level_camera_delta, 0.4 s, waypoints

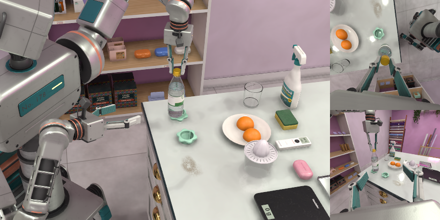R -110 922 1110, 72 22 66, 69 -21 -69, 116. L 68 937 1402, 1 100 1, -98 1 20, 30. Camera 1216, 1 63 78, 100 -2 0

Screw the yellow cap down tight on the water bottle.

R519528529501499505500 L480510471499500501484
